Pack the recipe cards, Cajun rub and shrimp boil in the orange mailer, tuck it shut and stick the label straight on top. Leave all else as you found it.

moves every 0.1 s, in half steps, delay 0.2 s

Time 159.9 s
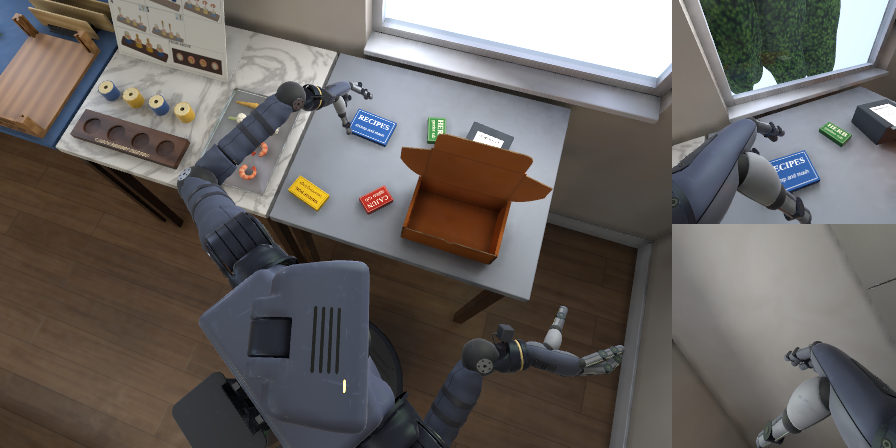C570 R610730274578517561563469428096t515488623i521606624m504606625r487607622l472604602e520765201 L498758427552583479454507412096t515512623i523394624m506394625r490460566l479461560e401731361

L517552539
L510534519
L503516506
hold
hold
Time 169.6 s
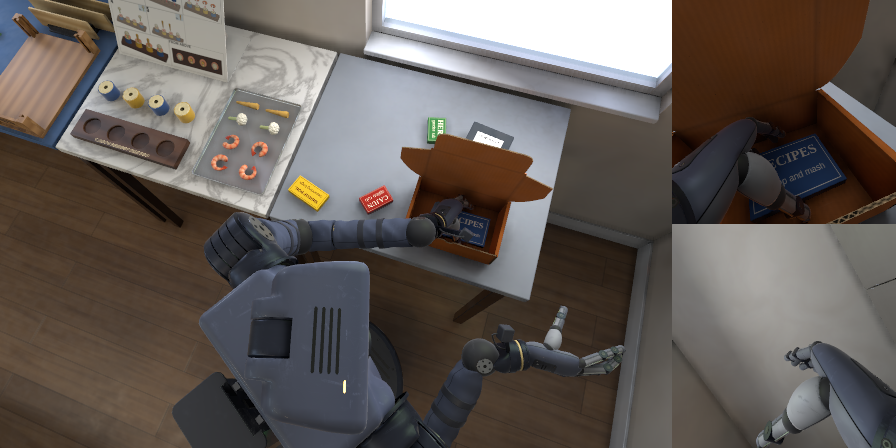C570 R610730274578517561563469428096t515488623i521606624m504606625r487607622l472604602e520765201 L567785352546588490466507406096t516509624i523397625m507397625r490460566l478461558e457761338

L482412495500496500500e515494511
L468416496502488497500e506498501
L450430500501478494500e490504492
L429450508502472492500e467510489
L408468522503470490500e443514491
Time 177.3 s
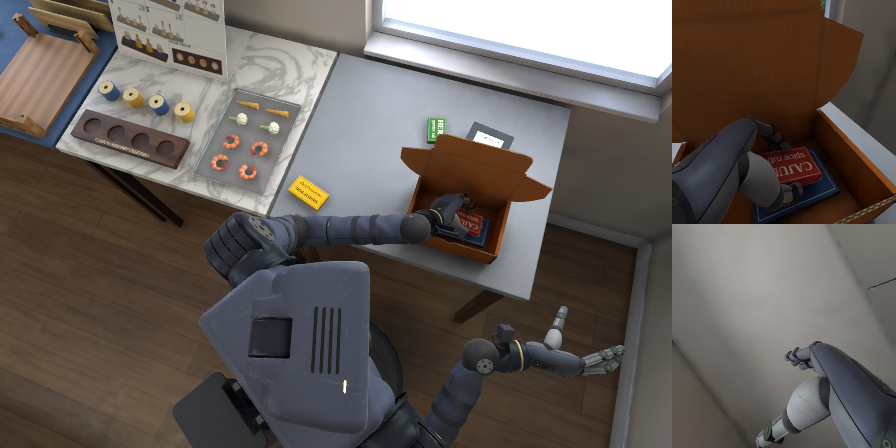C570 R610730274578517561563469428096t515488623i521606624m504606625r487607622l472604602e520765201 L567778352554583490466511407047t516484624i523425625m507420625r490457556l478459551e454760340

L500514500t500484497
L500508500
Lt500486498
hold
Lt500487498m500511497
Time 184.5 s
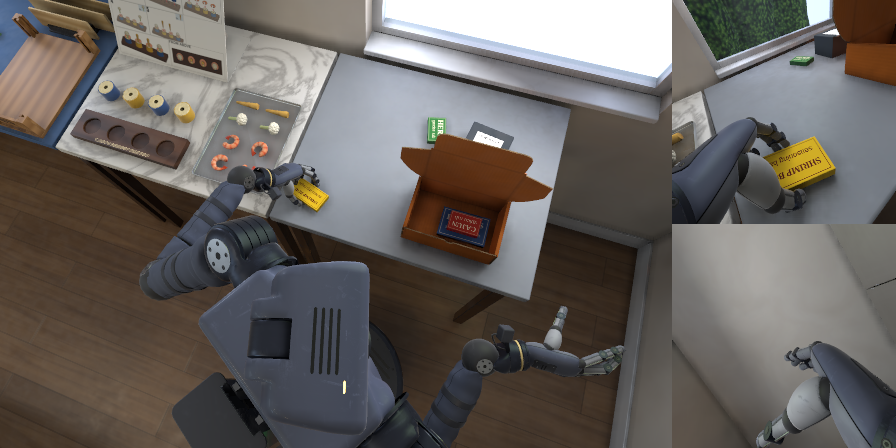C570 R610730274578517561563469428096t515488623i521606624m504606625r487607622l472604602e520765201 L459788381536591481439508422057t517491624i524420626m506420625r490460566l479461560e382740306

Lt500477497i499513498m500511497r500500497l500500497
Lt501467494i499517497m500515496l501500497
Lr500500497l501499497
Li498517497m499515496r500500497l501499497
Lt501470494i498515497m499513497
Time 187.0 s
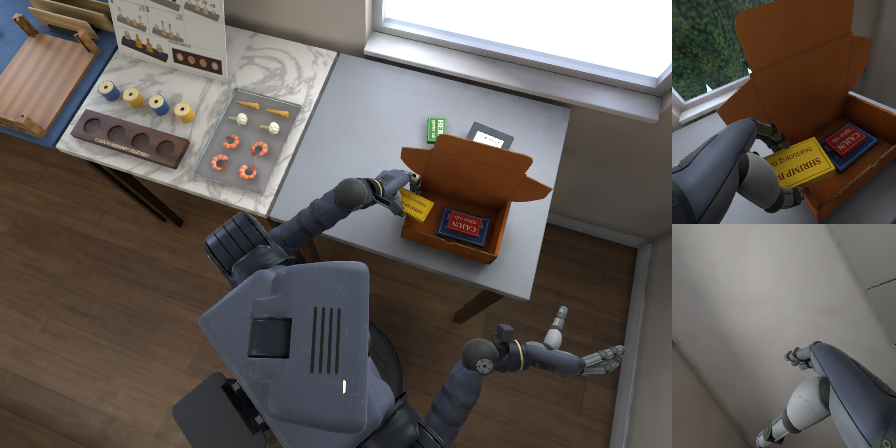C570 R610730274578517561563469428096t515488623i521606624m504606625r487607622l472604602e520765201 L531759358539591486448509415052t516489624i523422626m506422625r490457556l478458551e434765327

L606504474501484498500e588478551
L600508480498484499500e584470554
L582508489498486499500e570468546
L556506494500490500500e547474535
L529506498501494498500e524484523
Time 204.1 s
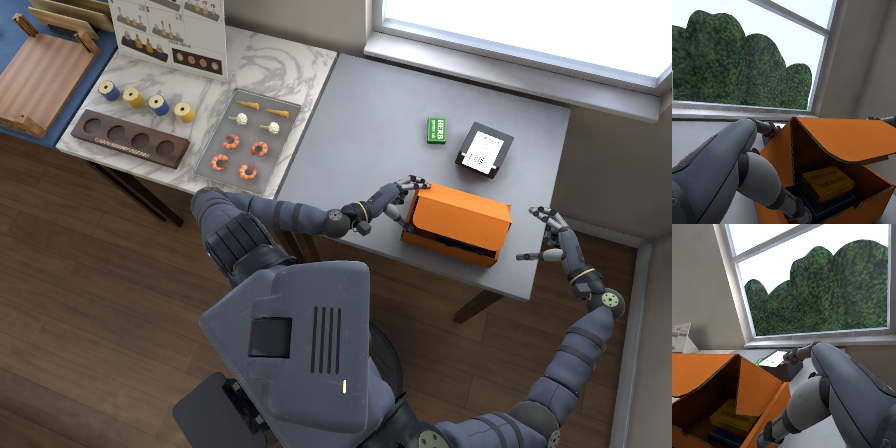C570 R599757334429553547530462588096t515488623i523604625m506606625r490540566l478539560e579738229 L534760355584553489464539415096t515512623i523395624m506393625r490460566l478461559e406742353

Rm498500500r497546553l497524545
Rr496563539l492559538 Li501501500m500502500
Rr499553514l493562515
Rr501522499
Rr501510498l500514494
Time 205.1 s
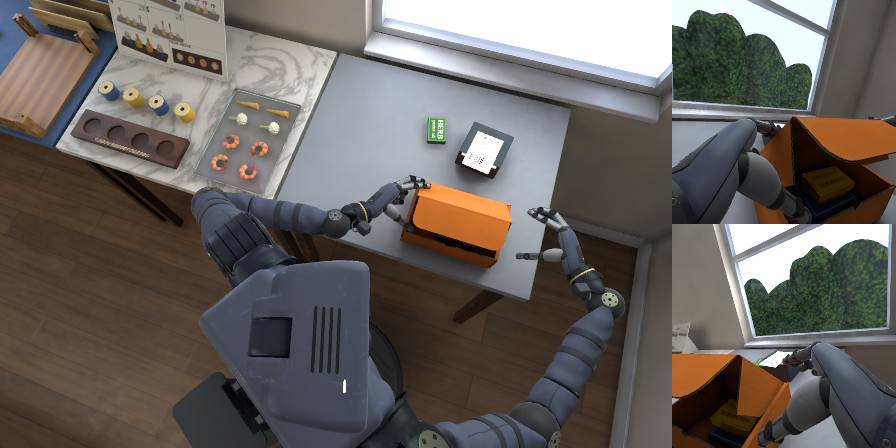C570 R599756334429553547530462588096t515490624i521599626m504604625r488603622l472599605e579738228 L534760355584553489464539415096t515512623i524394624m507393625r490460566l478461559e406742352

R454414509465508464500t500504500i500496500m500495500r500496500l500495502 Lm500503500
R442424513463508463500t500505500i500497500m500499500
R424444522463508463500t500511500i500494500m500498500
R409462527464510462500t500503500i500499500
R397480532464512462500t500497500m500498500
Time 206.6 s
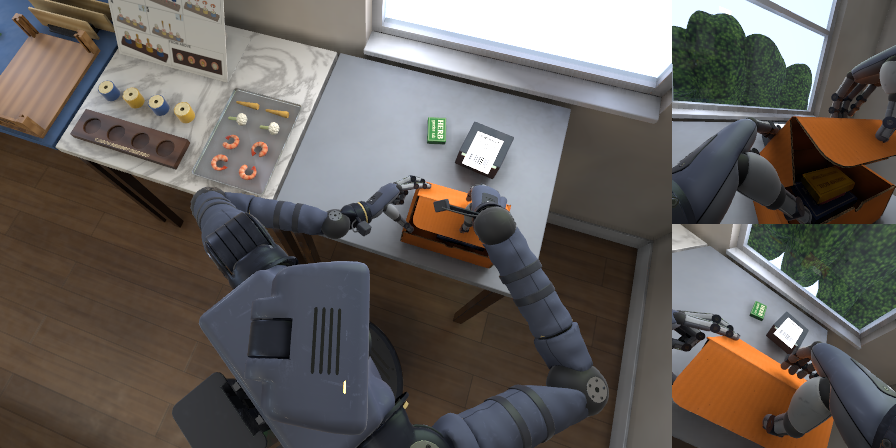C570 R561744343491600500534503594067t515506624i521588625m504588625r488589622l472590609e590709248 L534760355584553489464539415096t515512623i524394624m506394625r490460566l478461559e406742353

R503514504 Lm500501500
hold
hold
Lm501500500
Rt499502500
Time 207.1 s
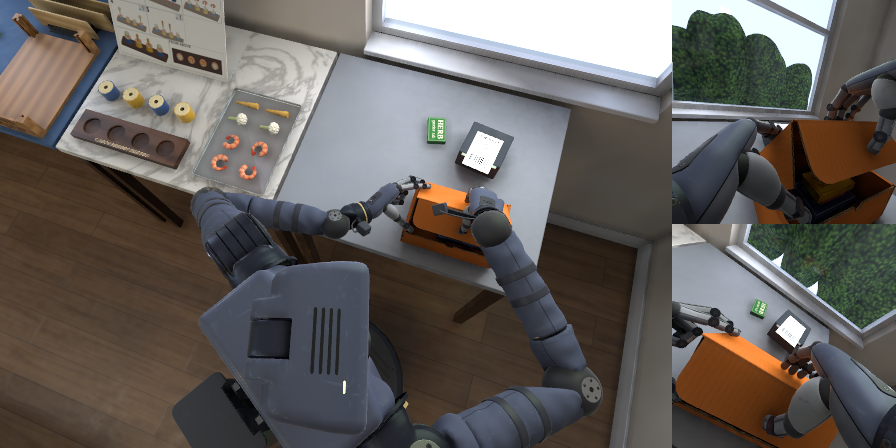C570 R561748345491600501534502594068t515505624i521588625m504588625r488589622l472590609e589712247 L534760355584553489464539415096t515512623i524394624m506395626r490460566l478461559e406742352

Rt500501500i500496500m500496500r500496500l500496500
R500502500503500499500i500495500m500495500l500495500 Lm500499500
R502504501506500497500m500495500r500495500l500495500
R501504503511500497500i500495500m500495500r500495500l500497500
R501506503514500496500t500509500i500497500m500499500r500495500l500497500
R503506504516500493500
R503506504517500494500t500511500i500498500m500499500r500496500l500496500e502512480 L499498502497500501500
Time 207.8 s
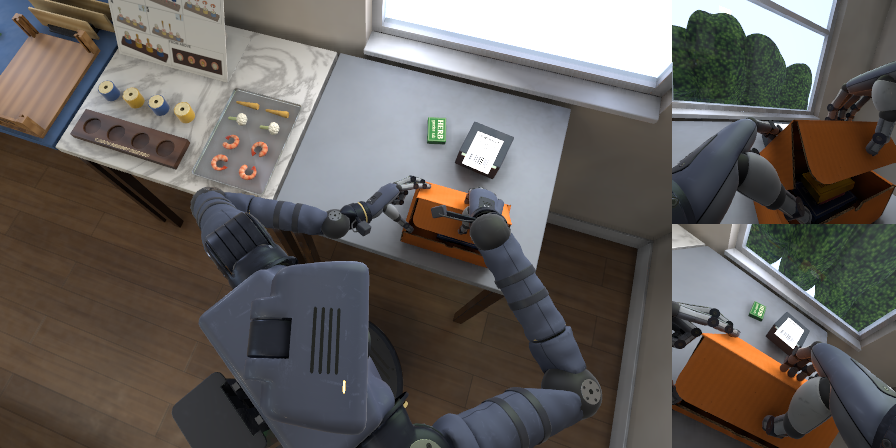C570 R561749345493600505534497594062t515505624i521582625m504582625r488583622l472584609e589713246 L534760355584553489464539415096t515512623i524394624m507394626r490460566l478461559e406742353

R503506504517500494500t500509500i500497500m500497500r500496500l500496500 L492492507495500502500
R501508503516500493500t500508500i500496500r500499500l500496500 L484484512492500502500
R499510497517500494500t500507500i500496500m500497500r500499500l500497500 L470480520491498504500
R498518492519500495500t500507500i500496500m500497500r500498499l500497500 L459478528491498504500
R496526486525500491500t500507499i500496499m500496499r500499500l500497500 L455482532e459434525
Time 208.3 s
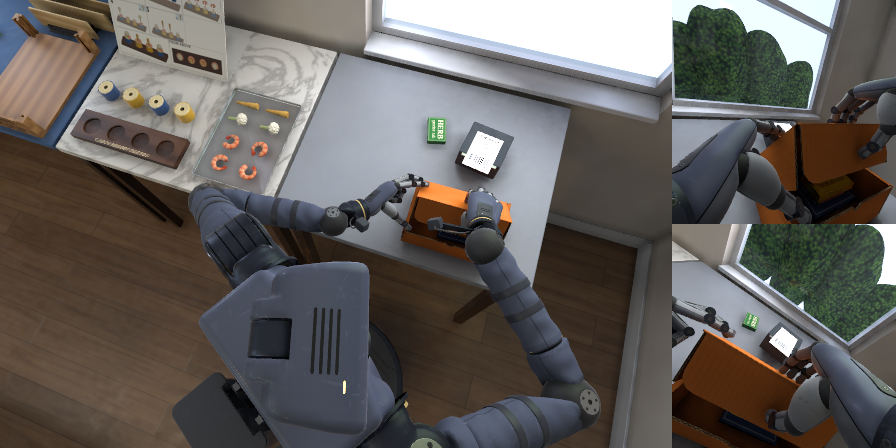C570 R562750346498598518534484593052t515512624i521579626m504580625r488578622l472578609e589717241 L533759356584553487464536414096t515512623i524394624m507394626r490460566l478461559e404739355

R493534480530500487500i500496499r500499500l500497500 L457486531e461436520
R492540477533502486500 L472492521
R492544477535502487500t500504500m500498500 L488498509
R493544480534500489500t500502500i500498500
R494542483531498490500t500501500i500499500
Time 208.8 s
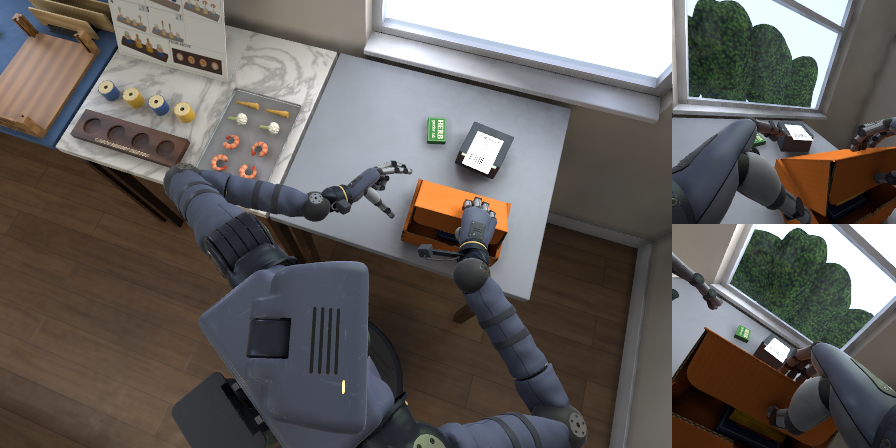C570 R561756343507590542531458585045t515517624i521576625m504577625r488577622l472574609e585729229 L522754363583554485464531412096t515512623i524394624m507394626r490460566l478461559e395725360

R495532488524500490500t500501500m500499500 L500500500
R497522494515500494500t500501500i500499500
Rt500501500i500499500
R500506500503500499500
Rm500499500
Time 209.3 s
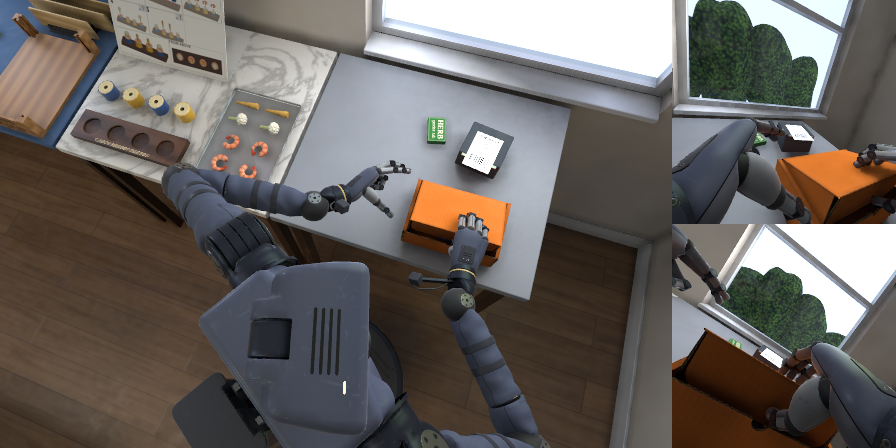C570 R559763340513577562526437573048t515515624i521577625m504578625r488577622l472573609e575743216 L521754363583554485464531412096t515512623i524394624m507394626r490460566l478461559e394724360

Rt501501500
hold
Rt500501500i500499500
R502502501497500501500t500501500i500499500m500499500
R500500500492500502500t500499500i500501500m500501500r500501500l500501500
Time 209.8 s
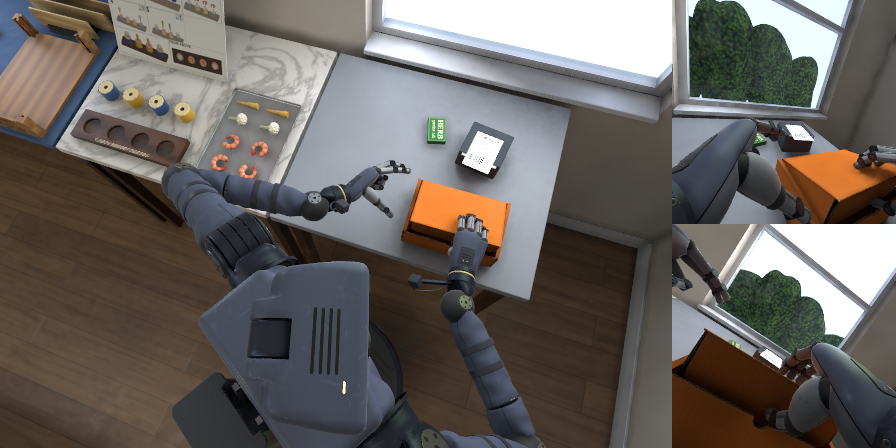C570 R559764340514576563526436572049t515513624i521577625m504578625r488577622l472573609e574743215 L521754363583554485464531412096t515512623i524394624m507394626r490460566l478461559e394724360

R500498500485500506500t500498500i500502500m500502500r500503500l500503500
R501496498479498509500t500497500i500504500m500504500r500504500l500504500e536460522
R501496498476498510500t500496500i500504500m500504500r500505500l500505500
R499498497475500509500t500494500i500508500m500507500r500507500l501511500
R497502496475500509500i500507500m500506500
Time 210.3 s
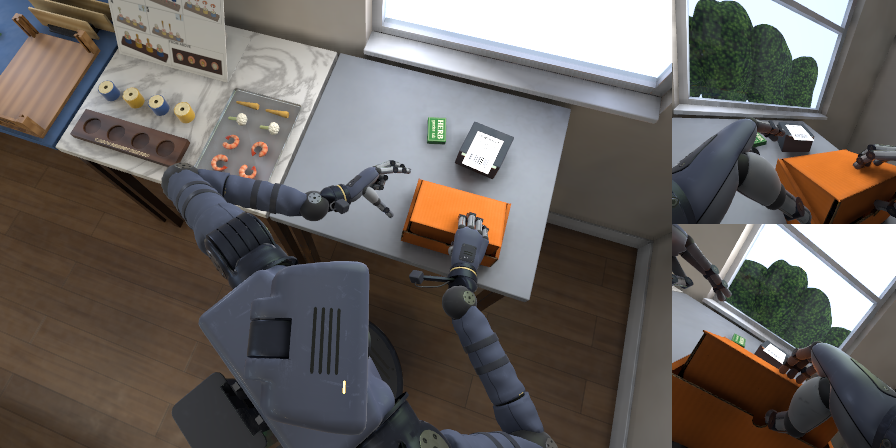C570 R559763339510583555528444578054t515511624i521580625m504581625r488580622l472576609e579738218 L521754364583554485464531412096t515512623i524394624m507394626r490460566l478461559e394724360

R498504495475498509500t500498500i500506500m500504500
R498508495476498510500t500501500
R498510495477500508500i500501500l500502500
R497512496480500507500i500498500m500498500
R499514497482500508500i500497500m500496500
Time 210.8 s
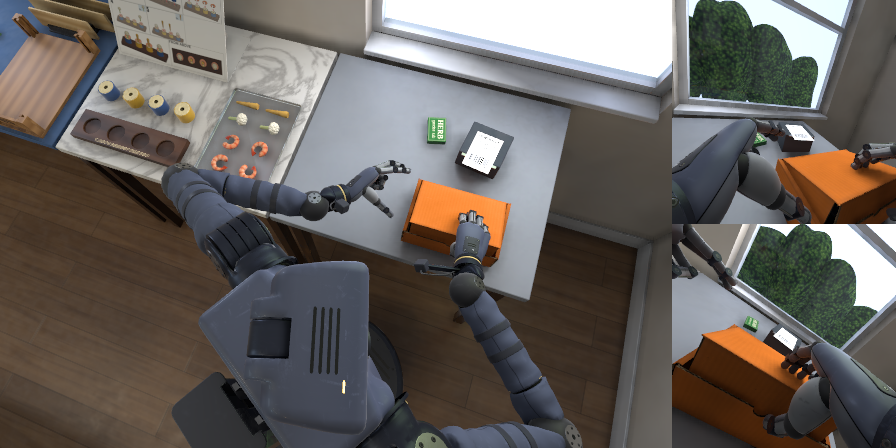C570 R559764337503593536531465588068t515506624i521589625m504590625r488587622l473587609e585730225 L521754364583554485464531412096t515512623i524394624m507394626r490460566l478461559e394724360

R501516498483500506500m500495500e509482521
R500516500486500504500m500494500
R500516500489500503500
R500516500491500504500m500493500
R500512500494500503500m500494500
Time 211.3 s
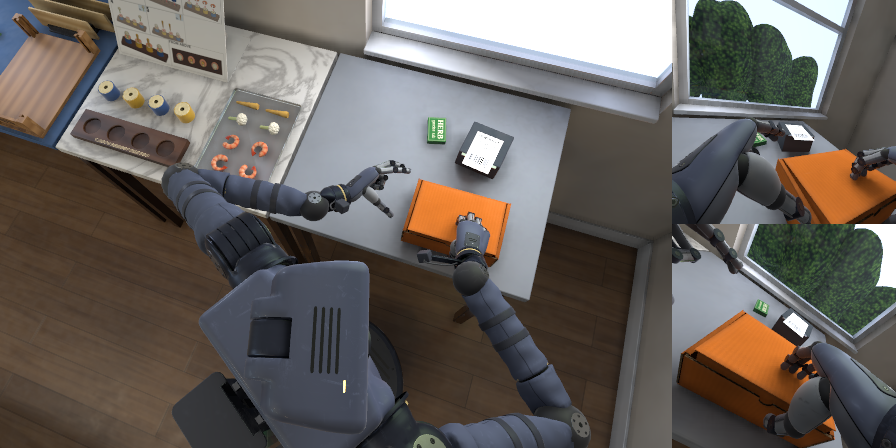C570 R558768336499598521532481593066t515507624i521586625m504590625r488587622l473589609e587726230 L521754364583554485464531412096t515512623i524394624m507394626r490460566l478461559e394724360

R500508500m500495500
hold
Rm500496500
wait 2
R499496497t500506500i500495500m500494500r500495500l500495500 L511500504505498503500t500492501i500513501m500508499
R501484498m500495500 L523500508511494509500t500488501i500517501m500512499
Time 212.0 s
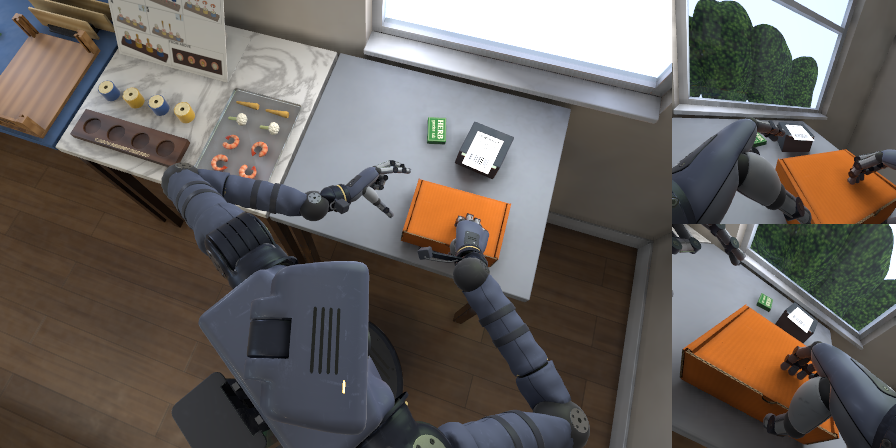C570 R558770336497599517532485593064t515507624i521586625m504586625r488587622l473589609e587725232 L521754364583554485464531412096t515512623i524394624m507394626r490460566l478461559e394724360

R506464501502498501500t500506500i500495500m500495500r500495500l500496500 L543500513521488516500t500488501i500514501m500512500
R514450503506492501500t500505500i500495500m500495500r500495500l500496500 L561498518529484523500t500488500i500513500m500513500
R535456503513480501500i500495500r500495500l500496500 L577496522534482526500t500488500i500513500m500513500
R558468507521470500500t500504500i500495500m500496500r500495500l500496500 L585494524535482527500t500488500i500512500m500512500e622564506
R580480513526464498500t500504500i500495500m500496500r500495500l500496500e525448455 L593494527535482528500t500488500i500505500m500512500
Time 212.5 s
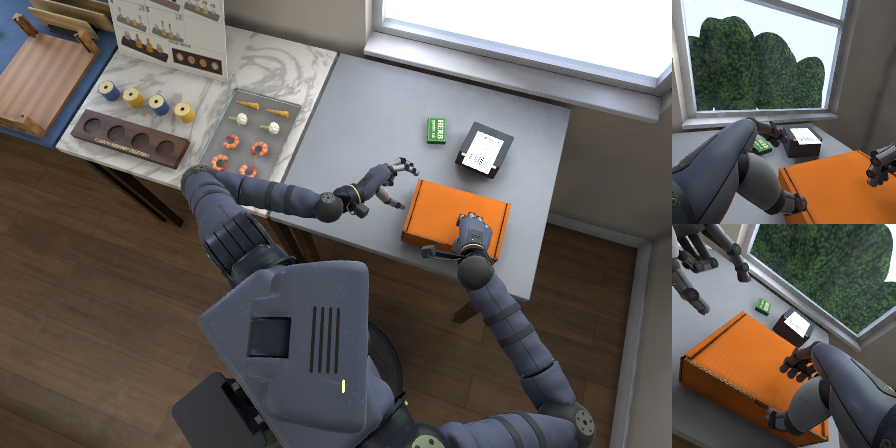C570 R559763336496598518530484594051t515514624i521580625m504579625r488581622l473583609e589722231 L529755367577563500467540414072t515498624i524413625m507408625r490460566l478461559e405733362

R588488515528462499500t500504500i500495500m500496500r500495500l500496500e529426473 L595496528535482528500t500497500i499502500m500502500
R571492512523470499500t500504500i500495500m500496500r500495500l500496500e525426489 L575500521527486522500i500502500m500501500
R548492508516482500500t500504500i500495500m500496500r500495500l500496500e515444502 L550502514520490513500t500497500m500503500
R527496506510486499500t500504500i500495500m500496500r500495500l500496500e509464509 L532504509516492509500i500501500
R522496505510488499500t500504500i500495500m500496500r500495500l500496500e505478507 L530504508513494510500t500498500i500501500m500501500
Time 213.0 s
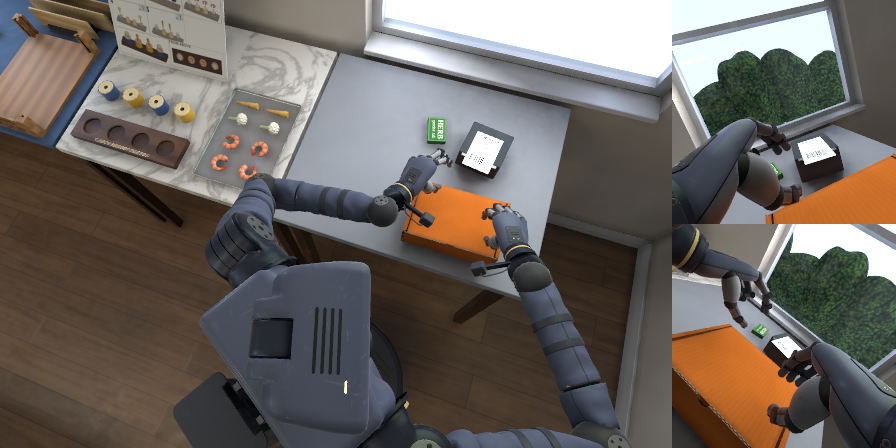C570 R577758340489593535502465594038t515520624i521572625m504573625r488573622l473576609e595707223 L552754375558575531468556424048t515486624i524425625m507421625r490460566l478461559e438746362

R526498507510490499500t500504500i500495500m500496500r500495500l500496500e498508499 L533506507511494509500t501487498i499507499m500506499r500500499l501500499
R530500508509490500500t500504500i500495500m500496500r500495500l500495500e490540497 L536506509513494510500t500498500i500499500m500501500r500500501l501500500
R531502506510484499500t500504500i500495500m500496500r500495500l500495500e480572495 L542510507515492511500i500498500
R539498508517474498500t500504500i500495500m500496500r500495500l500495500e469590506 L552516509519490515500r500500501l500500501
R548500508522468498500t500504500i500495500m500496500r500495500l500495500 L561522509523488517500
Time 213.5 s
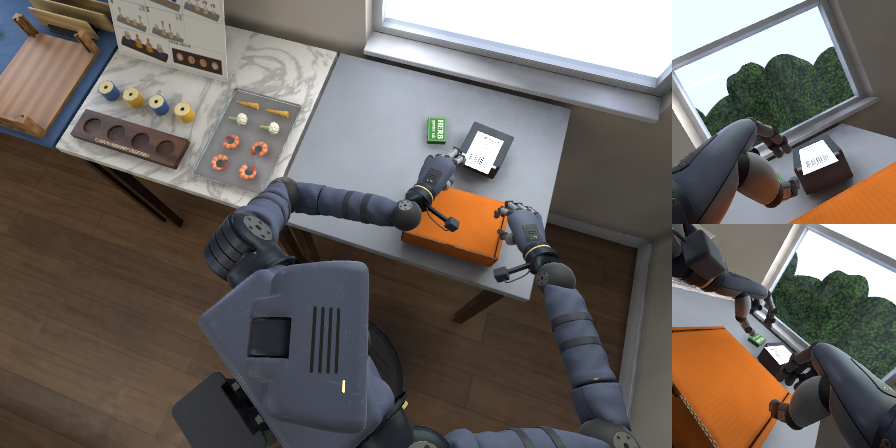C570 R584757342485589542492456590025t515526624i521564625m504567625r488565622l473569609e596706224 L560756378548576544467563429032t516476624i523429625m507428625r490460566l479461559e451748360

R554502510526466498500t500504500i500495500m500496500r500494500l500495500 L551518508520490513500t500501500
R558506512526464498500t500504500i500495500m500496500r500494500l500495500 L529512505511494509500
R549506511522470498500t500504500i500495500m500496500r500494500l500494500 L511506501506498506500
R531504510514480499500t500504500i500494500m500496500r500495500l500494500
R516502504508490498500t500505500m500496500l500494500
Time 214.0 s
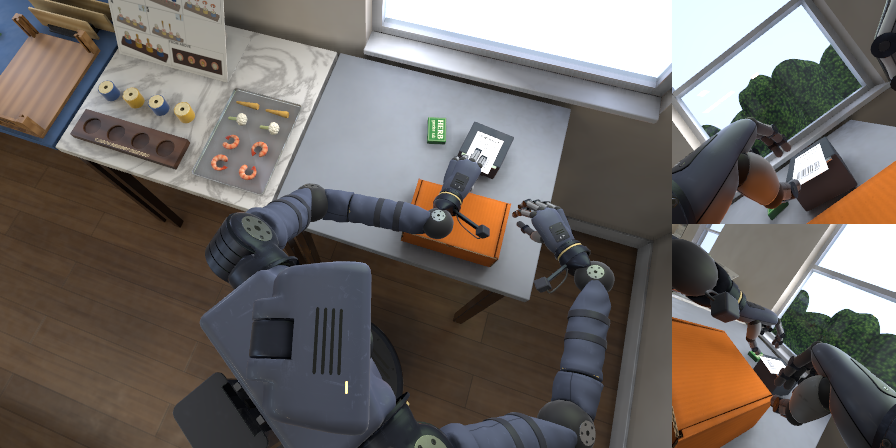C570 R597757345472580553468441574012t515531624i521556626m504560625r488556622l473561609e587724233 L573760381535572560465569437040t515480624i524426625m507426625r490460567l479461560e467748355

Rt500505500m500496500 L500498500
Rt500505500m500495500
Rt500505500m500495500
Rt500505500
Rt500507498i500496499m500499500 L501504503
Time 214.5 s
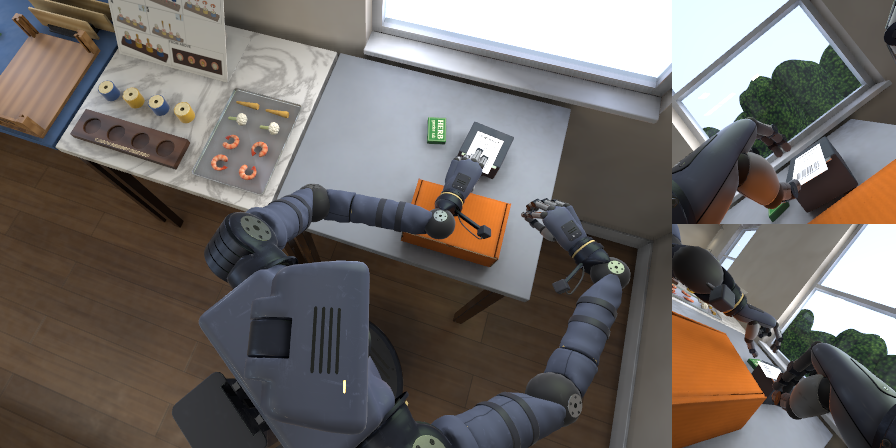C570 R601758346467576556461435566000t515538624i521551626m504554625r488551622l472553609e585724242 L573760381534572561464569437040t515480624i524426625m507426625r490460567l479461560e468748355

Rt502518493i499489496m500496498 L503510506
Rt501515494i499490496m500497498 L510518515
Rt501506498i499495498m500499499 L515526522500498500500
Rt501501500i499497499m500500501 L516532525
Rt501501499i499497499m500500501 L515532527
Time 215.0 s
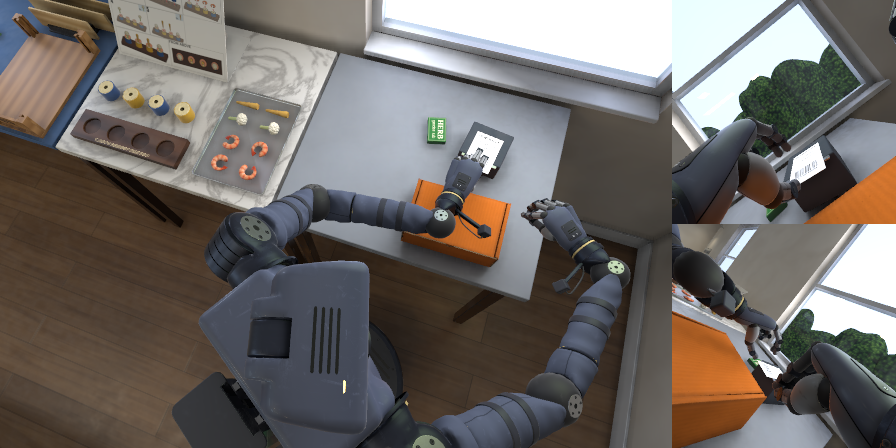C570 R601758346468576556461436566000t515544624i522551626m504550625r488551622l472553609e585724242 L574762383534572561464569437040t515480624i524426625m507426625r490460567l479461560e469748355

Rt500502499i500497499 L512526523
Rt500502499m500500499 L511520518
Rt500503499 L507514513
L504508509
hold
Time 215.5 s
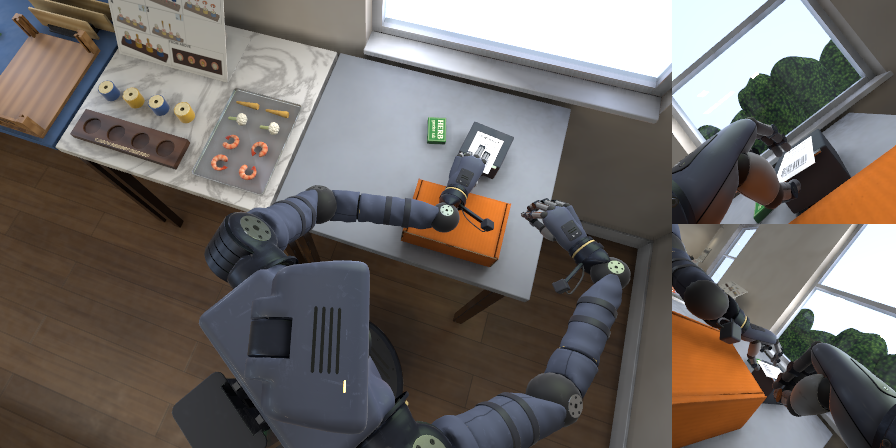C570 R601758347468576556461436566000t515542624i522551626m504550625r488551622l472553609e585724242 L578770389533572561465569437040t515480624i524426625m507426625r490460567l479461560e472747353

hold
hold
Rt501503499 Lt500495500i500505500m500504500
Ri499497499
Lt500495500m500504500
Lt500496500i500505500m500504500
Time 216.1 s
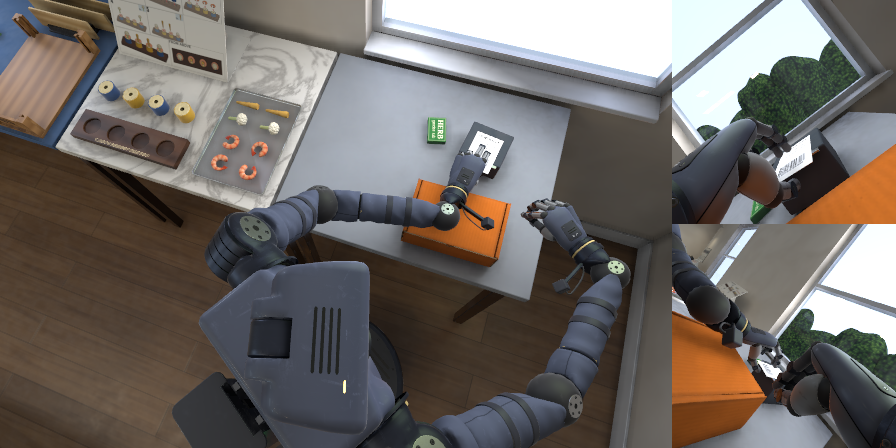C570 R601758346468576556461436566000t515542624i522551626m504551625r488551622l472553609e585724242 L578771390533572561465569437035t515478624i524428625m507428625r490460567l479461560e472747353

Lt500496500m500504500
Lt500496500i500505500m500504500
Lt500496500i500505500m500504500
Lt500496500i500505500m500504500
Lt500496500i500505500m500504500
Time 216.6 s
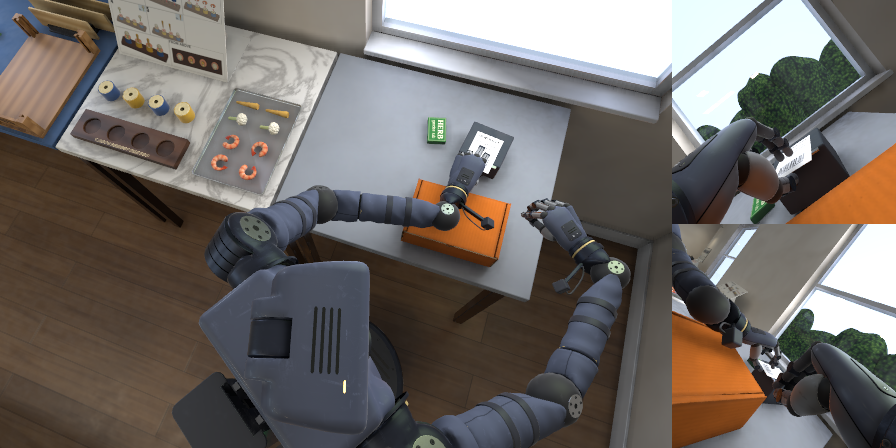C570 R601758346468576556461436566000t515542624i521552626m504551625r488551622l472553609e585724242 L578771390533572561465569437022t515472624i524435625m507434625r490460567l479461560e472747353

L500500500t500496500i500505500m500504500
Lt500495500i500505500m500504500
Lt500495500i500505500m500505500
Lt500495500i500505500m500505500
Lt500495500i500505500m500505500
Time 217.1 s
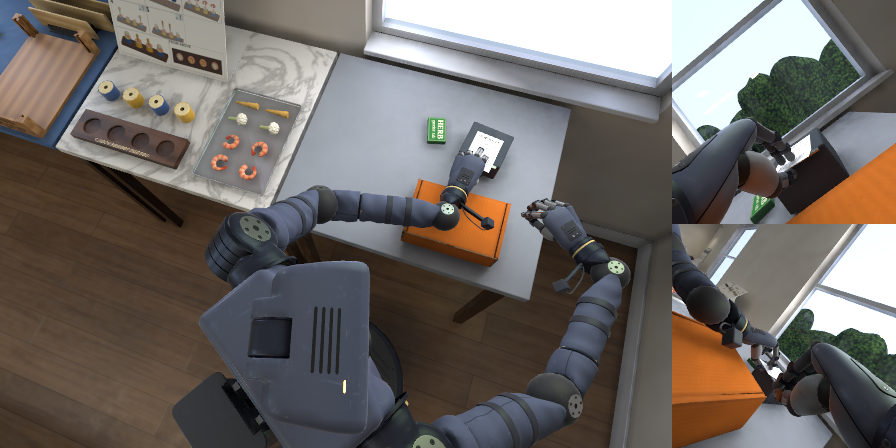C570 R601758346468576556461436566000t515542624i521552626m504551625r488551622l472553609e585724242 L578771390533572561465569437008t515465625i524443625m507441625r490460567l479461560e472747353

Lt500495500i500501500m500505500
L500502500t500494499m500505500
Lt500493498i499506498m499502499r500500499l500500499
Lt501487494i498510496m499506496r500500497l500500498
Lt502480492i497513495m499510494l501500497
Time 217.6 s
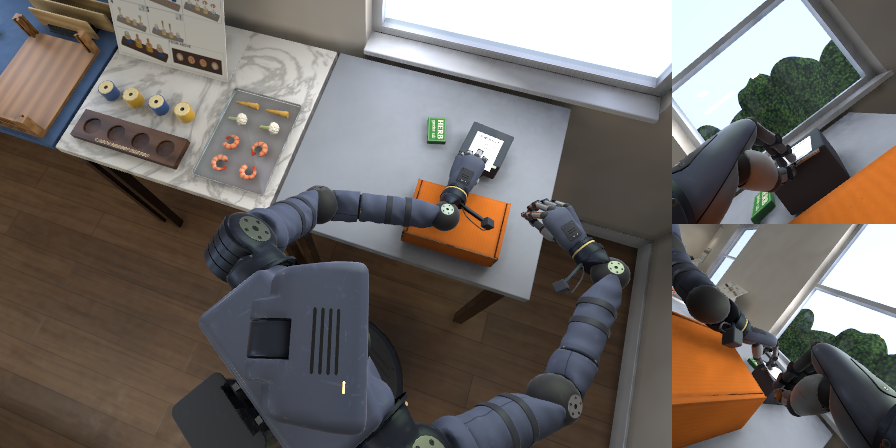C570 R601757346468576556461436566000t515542624i521552626m504551625r488551622l472553609e585724242 L578770390533572561465570437002t515462625i524445626m507445626r490460566l479461560e472747353

Li496513495r500500497
Lt502483493r500500497l501499497
Lr500500497
Lr500500497l500500498
Ri500497499 Lr500500497l500500498
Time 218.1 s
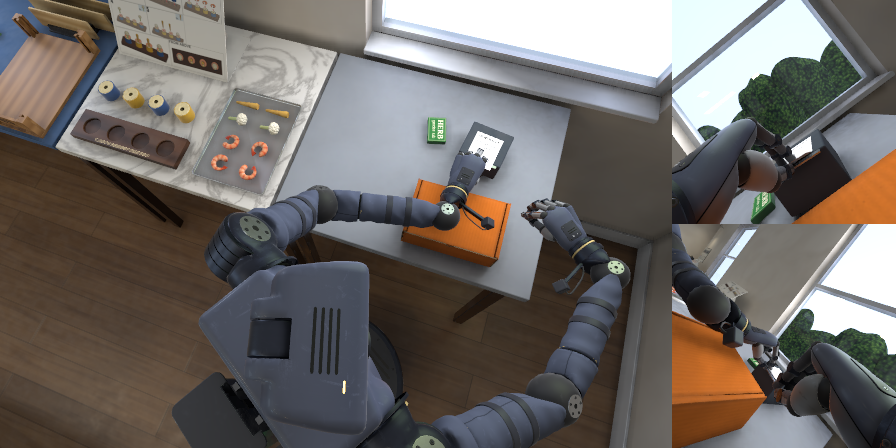C570 R601758346468576556461436566000t515542624i521552626m504551625r488551622l472553609e585724242 L578770391534572561465570437000t515458624i524446626m507446625r490460562l479460556e472747353

Ll500500498
L498504499r500499497l500499498
L500500500
L502492501
L501478503m499509495r500499499l500499499
